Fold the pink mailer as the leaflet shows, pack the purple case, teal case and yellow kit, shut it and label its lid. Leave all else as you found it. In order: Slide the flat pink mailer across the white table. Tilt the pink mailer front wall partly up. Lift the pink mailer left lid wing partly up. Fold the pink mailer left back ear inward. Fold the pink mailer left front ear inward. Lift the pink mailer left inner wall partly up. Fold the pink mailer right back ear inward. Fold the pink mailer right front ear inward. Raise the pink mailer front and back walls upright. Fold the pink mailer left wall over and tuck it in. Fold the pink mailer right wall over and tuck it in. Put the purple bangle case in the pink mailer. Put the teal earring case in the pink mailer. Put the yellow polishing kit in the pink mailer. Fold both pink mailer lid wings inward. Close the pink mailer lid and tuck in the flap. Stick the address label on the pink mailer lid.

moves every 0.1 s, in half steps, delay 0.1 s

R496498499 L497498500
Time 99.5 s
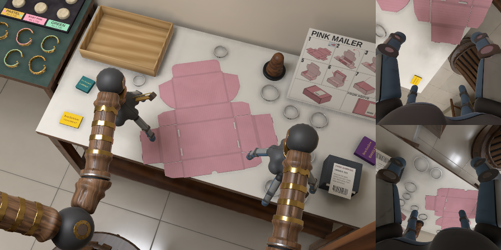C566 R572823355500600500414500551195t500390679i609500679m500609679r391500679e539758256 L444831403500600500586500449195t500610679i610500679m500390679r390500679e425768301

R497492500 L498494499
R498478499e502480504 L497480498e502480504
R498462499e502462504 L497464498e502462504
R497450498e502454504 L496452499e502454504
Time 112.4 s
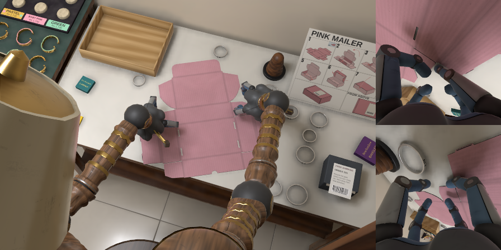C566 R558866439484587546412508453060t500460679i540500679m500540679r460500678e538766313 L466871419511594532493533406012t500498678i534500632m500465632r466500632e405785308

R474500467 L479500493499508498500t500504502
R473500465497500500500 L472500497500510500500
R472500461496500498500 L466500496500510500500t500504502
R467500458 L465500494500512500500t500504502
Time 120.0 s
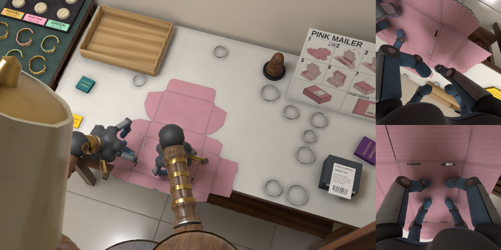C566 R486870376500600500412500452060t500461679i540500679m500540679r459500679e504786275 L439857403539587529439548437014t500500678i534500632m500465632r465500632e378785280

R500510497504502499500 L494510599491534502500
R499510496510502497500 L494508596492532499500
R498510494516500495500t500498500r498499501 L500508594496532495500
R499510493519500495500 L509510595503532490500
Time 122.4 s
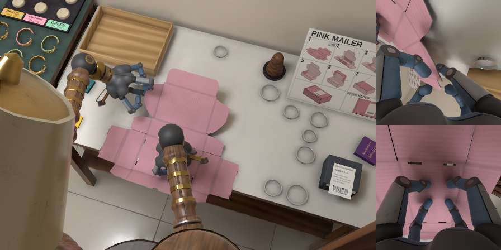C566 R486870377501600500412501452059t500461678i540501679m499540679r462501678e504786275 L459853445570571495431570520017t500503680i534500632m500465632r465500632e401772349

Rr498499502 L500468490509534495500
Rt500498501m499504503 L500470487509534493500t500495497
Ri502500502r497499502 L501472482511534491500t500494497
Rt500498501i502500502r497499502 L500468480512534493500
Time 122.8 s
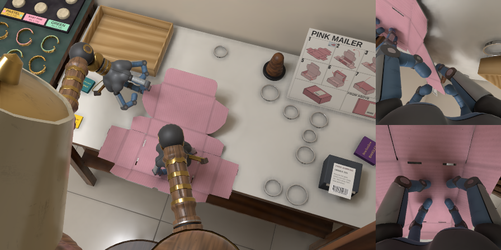C566 R486870377500600500412500452059t500461678i540501679m500539679r462500678e504786275 L459846441571568481445570545016t500501679i534500632m500465632r465500632e400769354

Rr496499502 L496464470516532495500t500494497
Ri502500501 L499460460521528494500
Rm499505502 L496462447525526496500
Rm500506502r495499502 L492460438526522497500
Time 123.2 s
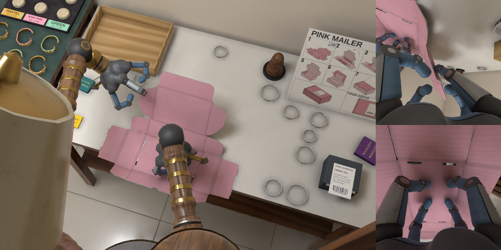C566 R486870377500600500412500452059t500460678i540500679m500539679r462500678e504786275 L458839434569570479456563565014t500499678i534500632m500465632r465500632e399774346

Rt500498501i502500501 L487462426528520496500
Rr494499502 L482468420529518495500t500497498
Rt500498502 L478478418528520493500
Ri501499502r494499503 L477488416525522493500t500498499
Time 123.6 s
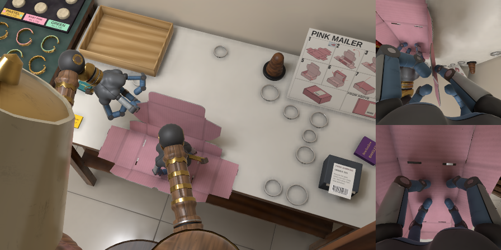C566 R486870377500600500412500452059t500460679i540500679m499539679r462500678e504786275 L454832417567572485469547583013t500498678i534500632m500465632r465500632e394783325

L484494441516516495500
Rm500506503r494499503 L494498477506508498500t500499499
Rt500497501 L500500497t500499499
Rm501507503r493500502
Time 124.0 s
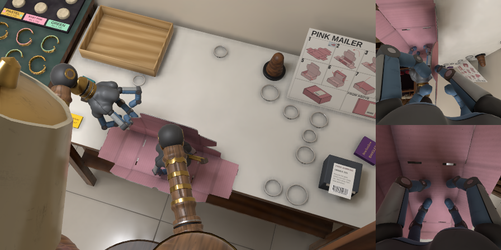C566 R486870377501600500412500452059t500461679i540500679m499539679r461500679e504786275 L452831410568572486476540588013t500498678i534500632m500465632r465500632e392785317

L500500500499500498500t500499500
Ri501499501m501507502 L507502522493492501500t500500501
L518506555481484505500t500501500
Rr493500502 L524512575474482505500t500501500
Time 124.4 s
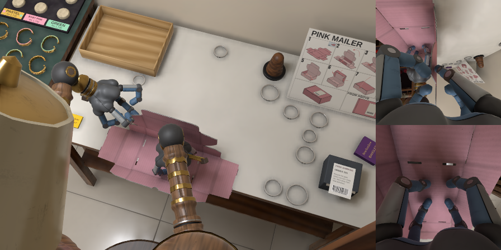C566 R486870377501600500412500452059t500460679i540500679m499539679r461500679e504786276 L453832416568572484471546584013t500499678i534500632m500465632r465500632e393783323

Ri502498501 L524520583471482505500t500498498
Rt500497501 L521530578471482505500t500501500
Rm501507503 L516534569470482504500
R501522494t500496501r492500503 L506534553475478504500t500502501
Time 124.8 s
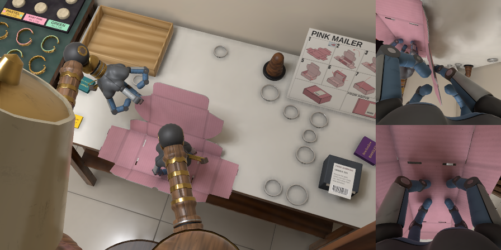C566 R486870377501600500412500452060t500461679i540501679m500540679r461500679e504786275 L458839434569568476459565564015t500500678i534500632m500465632r465500632e398774347

L497532538481474508500
Rm502507503 L493532526483470508500
Rm502508503 L490530523485468510500
Ri501498501 L488530520485468510500
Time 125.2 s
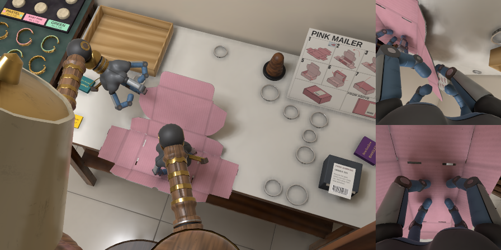C566 R486870377500600500412500452060t500460679i540500679m499539679r461500679e504786275 L457845440570569481445569546015t500500679i534500632m500465632r465500632e399770353

L484532518485470507500
Rr491500503 L471540508485470507500
L453546496483470508500
L440554479484472505500
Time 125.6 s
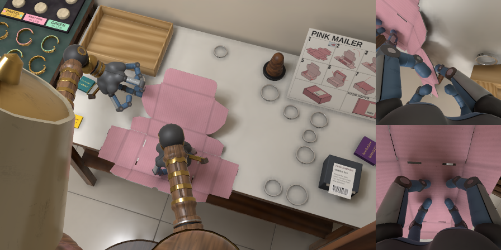C566 R486870377500600500412500452060t500460679i540500679m499539679r461500679e504786275 L450854442570570488433571523015t500500678i534500632m500465632r465500632e397771352

L439560464487476503500
L447562445491484502500
Ri501497501m503509503 L464558432496492501500
L482540445498498501500
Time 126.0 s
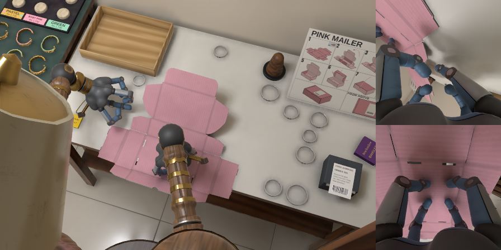C566 R486870377500600500412500452060t500460679i540500679m500539679r461500679e504786275 L439867432571570491430571508015t500500678i534500632m500465632r465500632e393777342

Rr490501503 L496514475
L500500497
hold
hold
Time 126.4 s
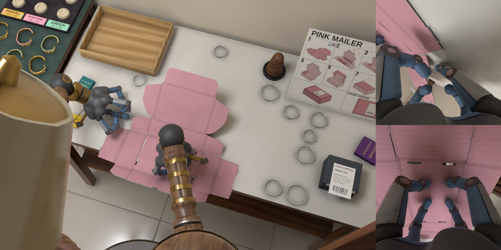C566 R486870377500600500412500452061t500460679i540500679m500540679r460500679e504786275 L438869429571570491430571509015t500500678i534500632m500465632r465500632e392778340

hold
L503498498
hold
Rr492501503 L503498498
hold
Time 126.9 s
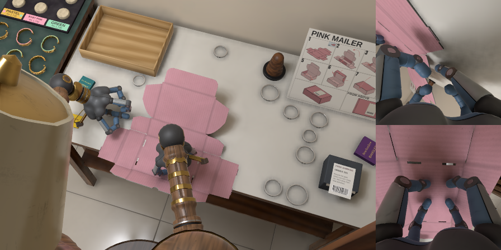C566 R486870377500600500412500452061t500460679i540500679m501541679r459500679e504786275 L438869428570570491430571509015t500500678i534500632m500465632r465500632e392778339

Rr493501503
hold
Rm501507503 L509500498
L535504493500504500500
Rm501506503r494502503 L552504485501506502500
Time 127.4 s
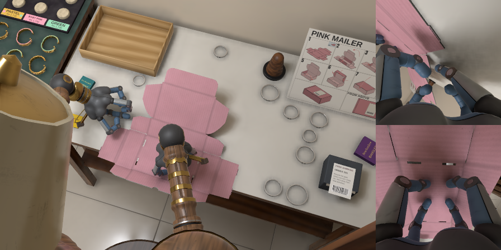C566 R486870377500600500412500452061t500460679i540500679m501541679r459500679e504786275 L441870428570570490430571509015t500500678i534500632m500465632r465500632e393778339

L541494478504506502500
L518482471507504499500
Ri500498501 L498474466510504497500
L490472462513504497500
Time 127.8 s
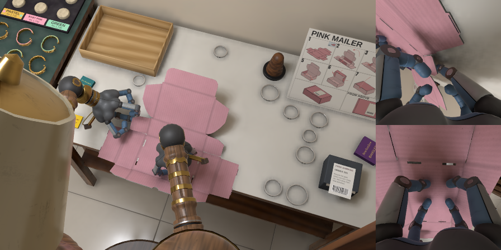C566 R486870377499600500412500452062t500460679i540500679m501541679r459500679e504786275 L446866421570571492431570517016t500501679i534500632m500465632r465500632e394781330

Rm500505502 L495472458518506496500
Rr495502502 L505472458520508497500t500499500
L522470460522508498500
Rt500498501 L540470466524510499500
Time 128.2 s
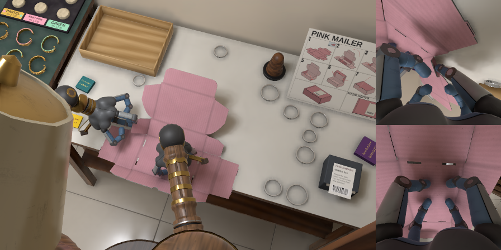C566 R486870377500600500412500452062t500460679i540500679m501541679r459500679e504786275 L448859413570571499432567532016t500501679i534500632m500465632r465500632e391785314

L557476475530512499500t500498499
L566488484528510501500
Rm499504502r496502502 L569502487519506498500
L566516494509504498500t500498499
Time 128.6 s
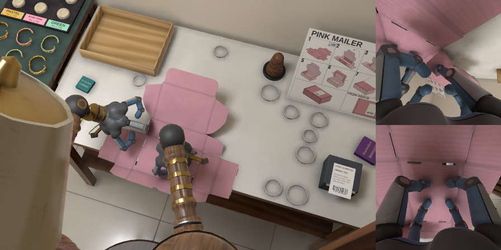C566 R486870377500600500412500452062t500460679i540500679m501541679r459500679e504786275 L462858410570571507435560547015t500500679i534500632m500465632r465500632e390786306

L560534501504500499500
Rr496503502 L549538507
L525522506
Rm499503502r497503502 L506506501500500500500
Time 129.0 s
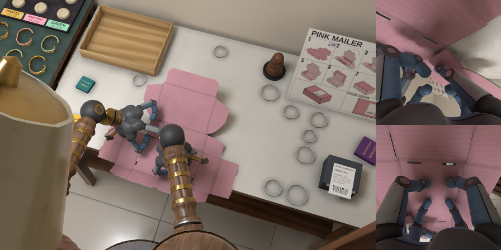C566 R486870377500600500412500452062t500460679i540500679m501541679r459500679e504786275 L471864411570571508435559548013t500498678i534500632m500465632r465500632e392786309

Lt500501501
Lt500502501
L500498500
Lt500500499
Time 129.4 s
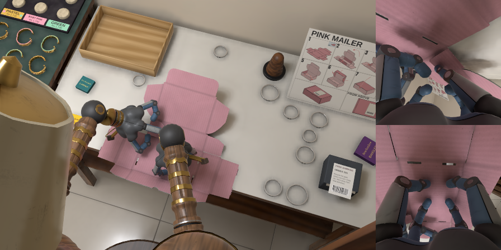C566 R486870377499600500412500452061t500460679i540500679m501541679r459500679e504786275 L470864411570571508435559548014t500499678i534500632m500465632r465500632e392786309

Rt500498501m498502502 L501500502t500502501
Ri499498501m498502501r498503501 L501500502
hold
hold
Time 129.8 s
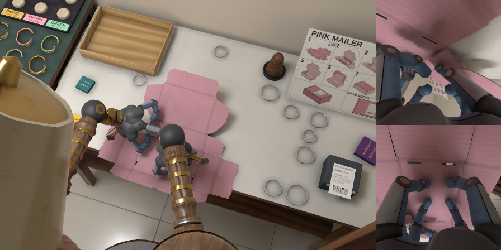C566 R486870377500600500412500452061t500460679i540500679m500541679r459500679e504786275 L471864411570571508435559548015t500500679i534500632m500465632r465500632e393786310

L458482502
Rm498501501 L418468506497498500500
Rr499503501 L409478508484494500500
L421496506473492498500
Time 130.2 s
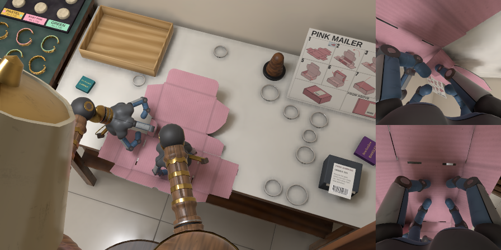C566 R486870377500600500412500452061t500460679i540500679m500541679r459500679e504786275 L457859412570571506434562543015t500501679i534500632m500465632r465500632e390786308

L424504494467490500500t500499500
L422506472466488502500
Ri500497500m498500501r500503501 L417504453468488502500
Rm497500501 L418506438471490502500t500501500
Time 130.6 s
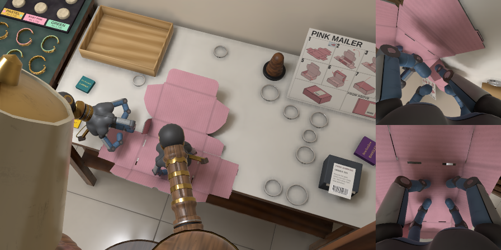C566 R486870377500600500412500452061t500460679i540500679m500541679r459500679e504786275 L437861405570571494431570519015t500500679i534500632m500465632r465500632e389786309

Rt500499500 L429514423477494503500t500502501
L442520413486498501500t500501500
Rt500499500i500498500 L456526405493500501500t500499499
Rr501504500 L466528402
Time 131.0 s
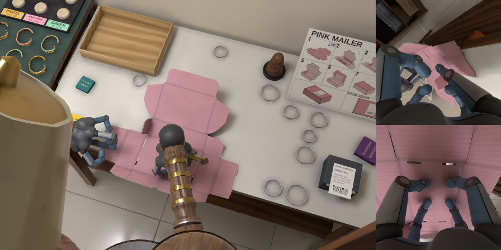C566 R486870377499600500412500452062t500460679i540499679m501541679r459500679e504786275 L426864388570571490430571511015t500500679i534500632m500465632r465500632e385787296

Rm497499501r501504501 L480526406
L493522417
Ri500499501 L519512444
L540498476e490498477
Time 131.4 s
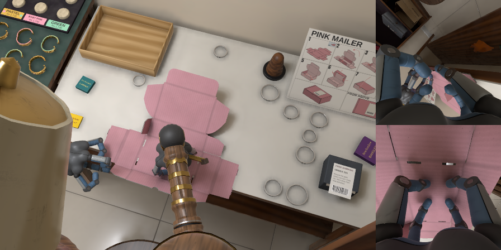C566 R486870377499600500412500452061t500459679i540499679m500540679r460501679e504786275 L425869371570571490430570511014t500500678i534500632m500465632r465500632e382786280

L536484510
Rt500500501 L519472534
Rm497499500r500502500 L515470542
Rr499501500 L524474540
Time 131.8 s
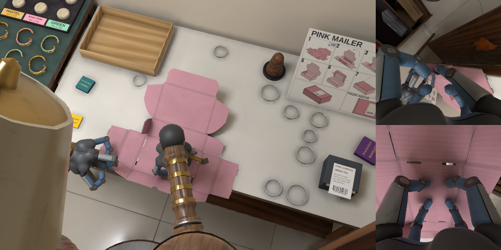C566 R486870377500600500412500452061t500460679i540499679m500541679r461502679e504786275 L431864377570571489430570511015t500500679i534500632m500465632r465500632e382786284

Rt500501500i500500501 L535472528
Rr499500500 L545470515
Rr499499501 L556472494
L565478476
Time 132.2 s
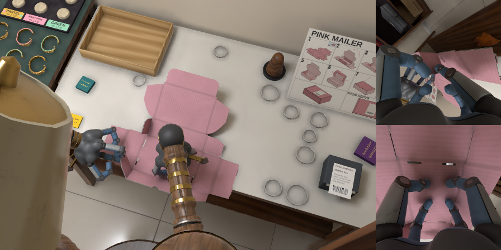C566 R486870377500600500412500452061t500460679i540500679m500541679r461502679e504786275 L442858379569571489430570511015t500501679i534500632m500465632r465500632e383786286

Rm497498500r499498501 L566494464
L560510460
L552526456
Rr499497501 L538536455
